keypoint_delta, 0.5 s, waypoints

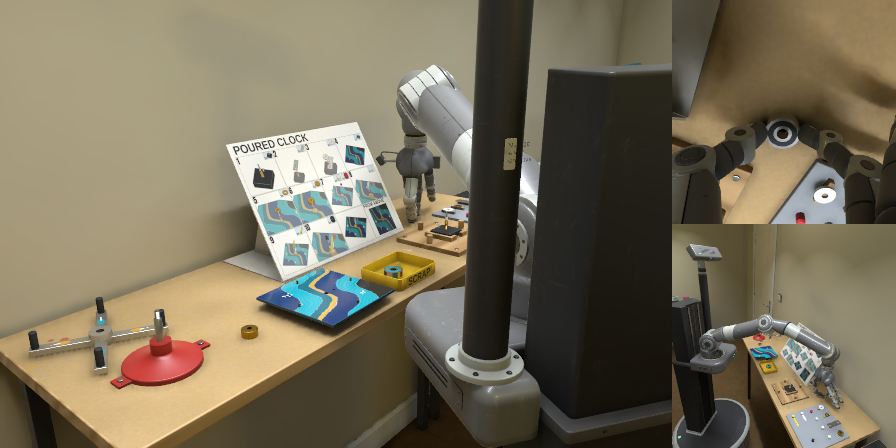R 200 432 1486, 0 100 0, 30 0 95, 31, tips 0 -30 176, 30 116 165, 0 25 178, -30 121 160. Base. Camera 1315, -1 30 95, 100 2 0

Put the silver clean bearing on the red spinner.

R504450469505499515496499487t500510497i500502499m500480493r500503497 B500500500
